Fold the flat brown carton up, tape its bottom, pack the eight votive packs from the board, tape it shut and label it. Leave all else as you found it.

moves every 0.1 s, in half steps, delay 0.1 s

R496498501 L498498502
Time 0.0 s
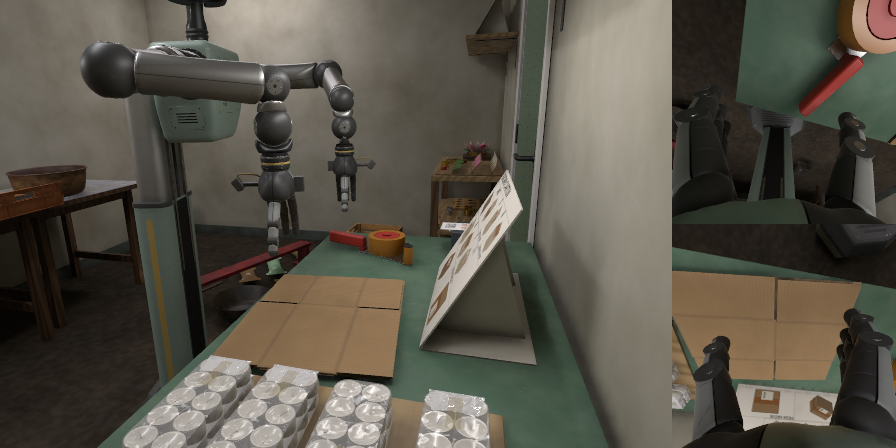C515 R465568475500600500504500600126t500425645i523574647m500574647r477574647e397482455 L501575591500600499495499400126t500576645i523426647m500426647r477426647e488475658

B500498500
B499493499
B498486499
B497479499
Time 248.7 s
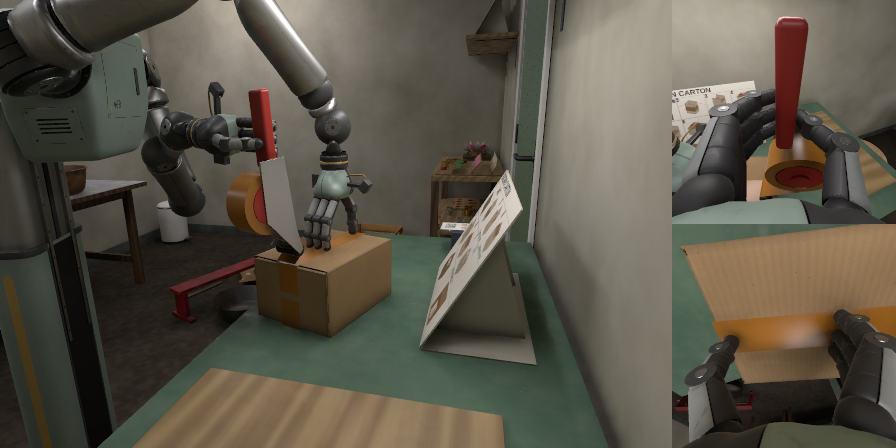C515 R495570482500600499442499418109t500436645i523563646m500563646r477562647e454446441 L467515443582508443443510418016t500520645i523485647m500486646r477486646e392559541

Rr500497501 L511502518488500512500
L512512521486500511500
L510518520488500508500
Rt500499499 L506518513493500505500
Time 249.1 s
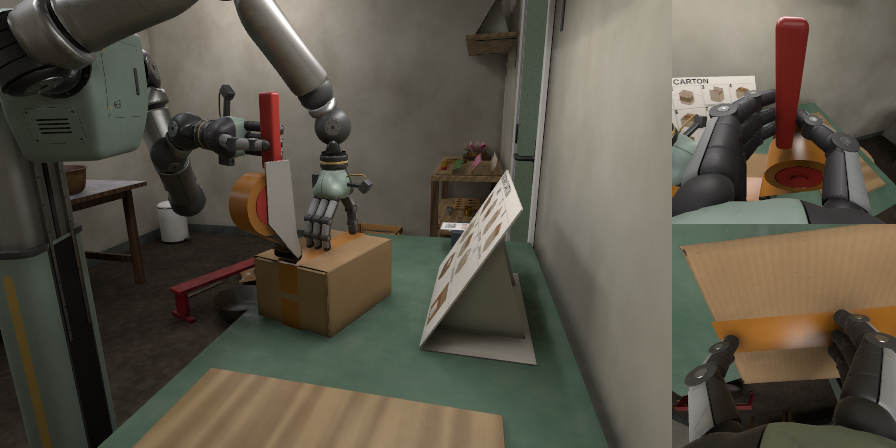C515 R495570482500600499442499418109t500436645i523563646m500563646r477562647e454446441 L469517447582509443443499418016t500520645i523485647m500486646r477486646e391560544

L501514506
L498512500
hold
Rt500499500r500498501 L502508502
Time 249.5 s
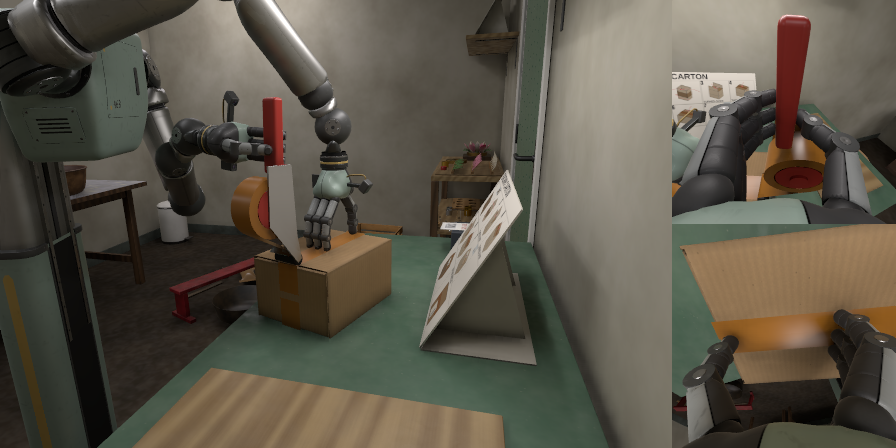C515 R495570482500600499443499418109t500435645i523563646m500563646r477562647e454447441 L470519448582508443443497418016t500520645i523486647m500486646r477486646e390560547

L503508505
L503508505
Lt500474487i500515494m500513495r500509497
Rr500498500 L500508502
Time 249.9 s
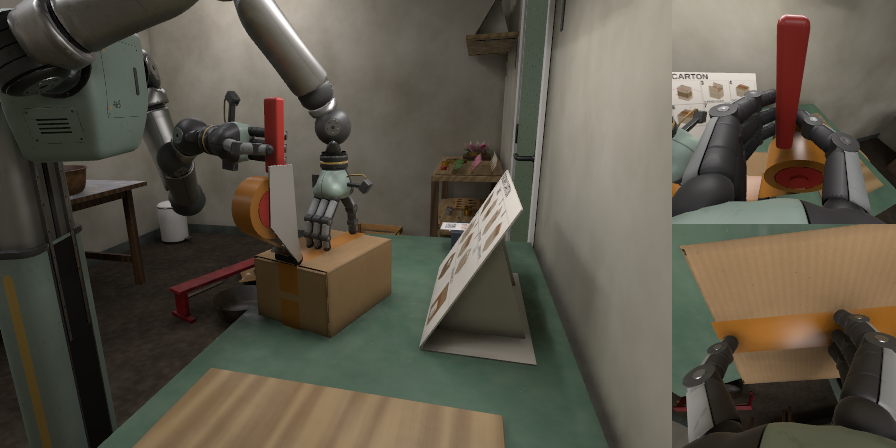C515 R495570482500600499443499418110t500435645i523563646m500563646r477563647e454447441 L470519448582508443443496418016t500520645i523485647m500486646r477486646e390560548

hold
R498506498
R516474491e500498478
R538434481502500500500i500501500e501496453
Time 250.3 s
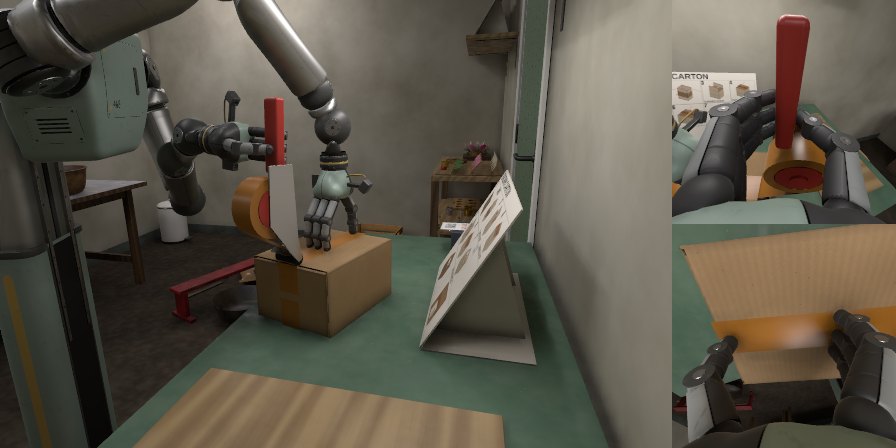C515 R495570482500600499443499418110t500435645i523562646m500563646r477562646e454447441 L470519448582508443443496418016t500519645i523485647m500486646r477486646e390560548

R557416460504500501500r500501500e504504438
R563428437504500503500t500501500e504516436
R559448414506500501500r500502500e505528430
R552462398507500497500e502532417
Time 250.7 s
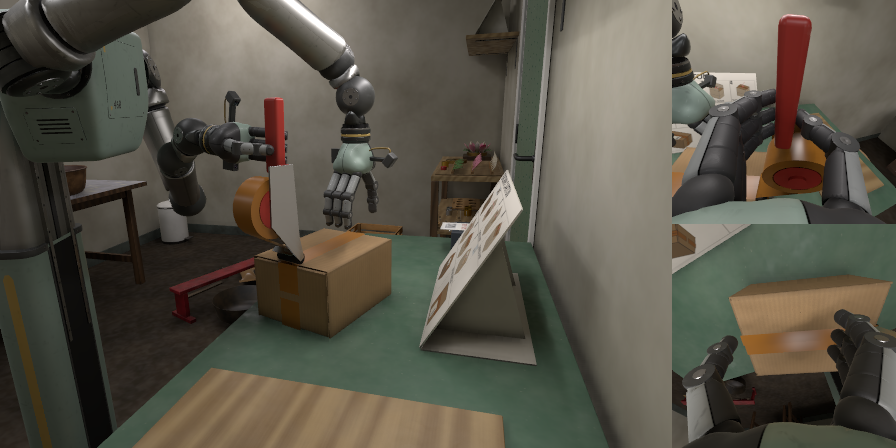C515 R508554472499600502443501418110t500435645i523563646m500563646r477562647e455447429 L470519449582508443443497418016t500519644i523485647m500486646r477485646e390560548

R538478385505500493500e492530403
R527484379504502489500e480524394
R512492419504502491500e483516430
R502494470e493508474
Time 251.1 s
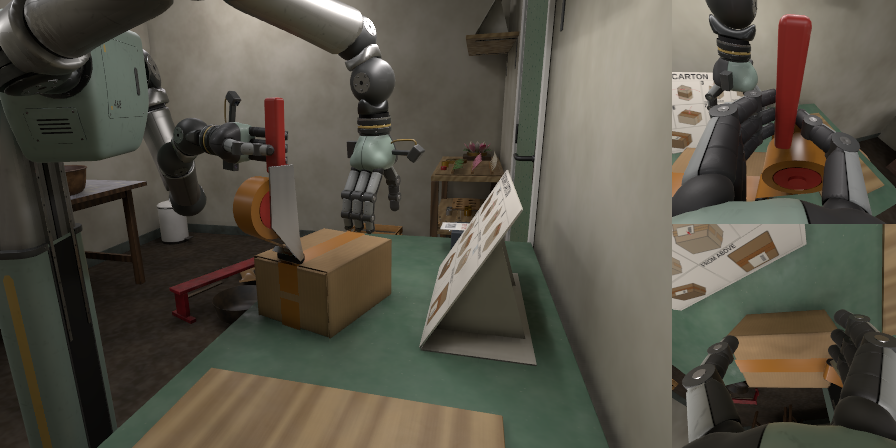C515 R516549447505600507442508419109t500436645i523563646m500563646r477563647e452453407 L470519448581508443443497418016t500519644i523485647m500486646r477485646e390560548

R500496502
Lr500511496
hold
hold
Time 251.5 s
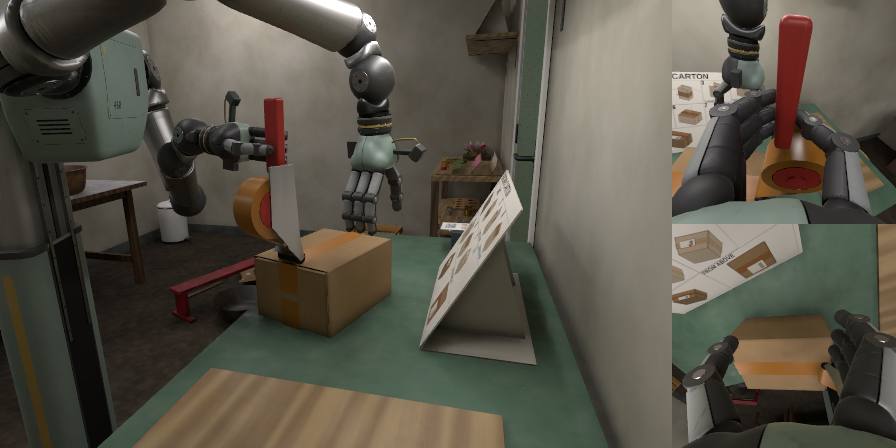C515 R516549446505600507443509419109t500436645i523563646m500563646r477563647e451454403 L470519449582508443443497418016t500519644i523486647m500485646r477485647e390561548

L504506509
L521506537498500502500
L537506560495500503500
L544506570495500503500
